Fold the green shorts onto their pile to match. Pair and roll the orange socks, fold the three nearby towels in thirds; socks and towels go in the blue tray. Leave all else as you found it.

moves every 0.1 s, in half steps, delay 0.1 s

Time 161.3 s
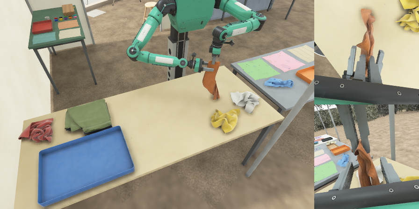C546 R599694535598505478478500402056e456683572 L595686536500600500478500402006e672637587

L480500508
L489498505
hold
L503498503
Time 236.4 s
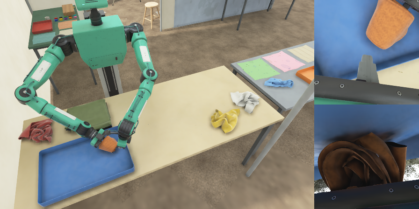C546 R426758415581547466542492590010e308679457 L440748408469595503508500600000e485682495

hold
R500496503500500500503
hold
hold
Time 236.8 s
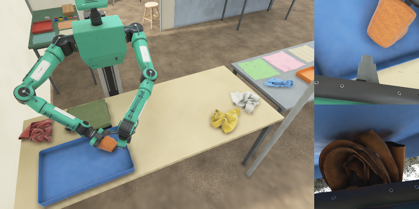C546 R425758416581547466542492590013e308678457 L440748408469595503508500600000e485682495

R501496504500500500497
hold
R501498501
R501498501
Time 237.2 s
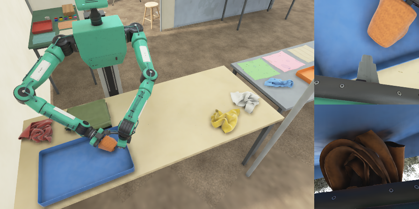C546 R426758416581547466542492590010e308678457 L440748408469595503508500600000e485682495

hold
hold
R501496504500500500503
hold
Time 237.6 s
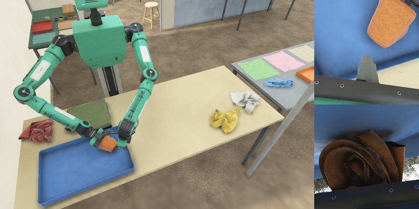C546 R426758416581547466542492590013e308678457 L440748408469595503508500600000e485682495

R501496501500500500497
R501496501
hold
hold
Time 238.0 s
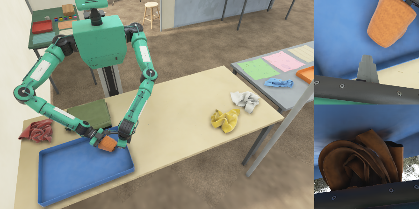C546 R426758416581547466542492590010e308678457 L440748408469595503508500600000e485682495

hold
hold
R501498504500500500503
hold
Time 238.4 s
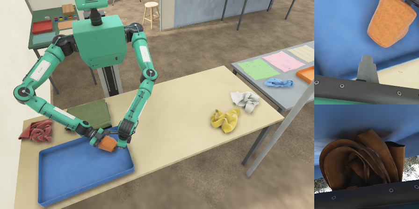C546 R426758416581547466542492590013e308678457 L440748408469595503508500600000e485682495

hold
R501496501499500501497
hold
hold
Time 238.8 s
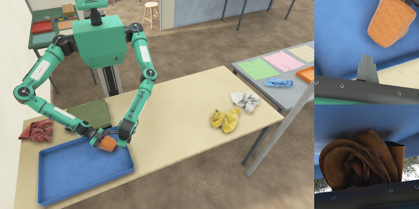C546 R426758416581547466542492590010e308678457 L440748408469595503508500600000e485682495

hold
hold
hold
R500498503499500499503
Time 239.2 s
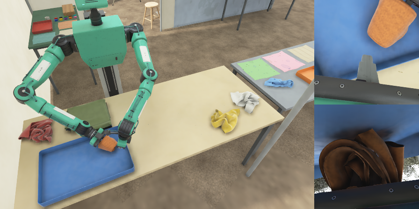C546 R426758416581547466542492590011e308678457 L440748408469595503508500600000e485682495

hold
R500496503500500500500
R503496503500500500497
hold
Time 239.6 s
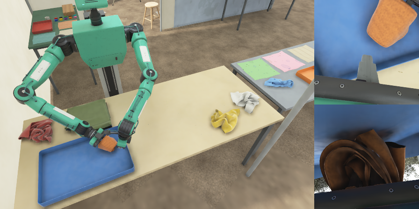C546 R426758416582547466542492590010e307679457 L440748408469595503508500600000e485682495

hold
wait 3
R501496504500500500503
hold
hold
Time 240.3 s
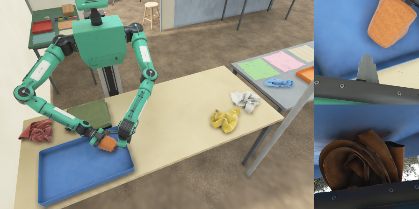C546 R426758416582547466542492590013e307679457 L440748408469595503508500600000e485682495

R501498501500500500497
L500498503499502501510
L499500504496504501500
L494500508494508503532
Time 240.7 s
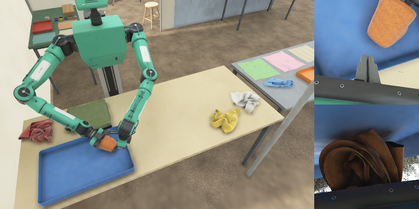C546 R426758416582547466542492590010e307679458 L440749408469595502510501599021e485682496

L491504514491512505500
L486506517489518508526
R501498504499500501503 L483510519488522511500
L478510518488522511515
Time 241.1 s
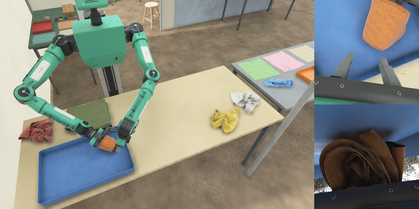C546 R426758416581547466542493590013e308679457 L437751411463593499523510597067e490686498

R501496501500500500497 L478514518490520510500
L480514517491514508500e501512504
L481516512494508506500
L484518510
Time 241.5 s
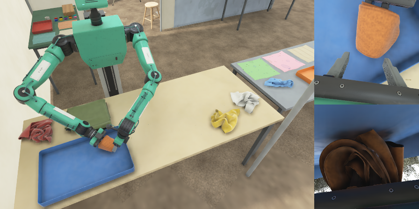C546 R426758416582547466542492590010e307679457 L433754414458591498531516594070e491689500

L484522507
L484526504
R501496504500500500503 L483526503
L483524503
